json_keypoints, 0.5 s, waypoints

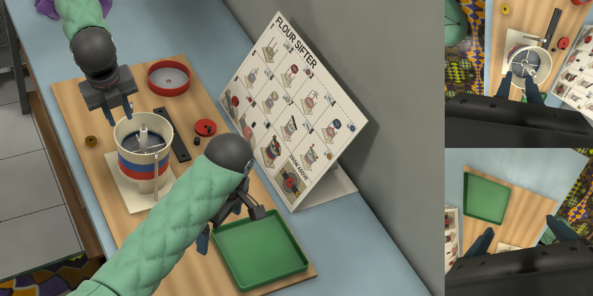R 858 -54 216, -1 0 -100, -55 -84 0, 110. L 637 222 233, 21 10 -97, 89 39 23, 28. Base. Camera 779 -906 1369, 5 68 -73, 100 0 7
{"right": {"points": [859.1, -54.4, 335.7, 893.8, 0.2, 215.5, 822.8, -108.7, 215.9]}, "left": {"points": [611.7, 210.4, 350.2, 658.0, 231.2, 238.8, 615.0, 212.5, 227.9]}, "base": [0.0, 0.0, 0.000]}

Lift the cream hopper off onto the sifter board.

{"right": {"points": [859.1, -53.5, 336.0, 893.8, 1.4, 216.0, 823.2, -107.8, 216.1]}, "left": {"points": [604.7, 202.1, 343.9, 650.7, 222.3, 232.3, 607.6, 203.6, 221.5]}, "base": [-0.1, 0.0, 0.001]}
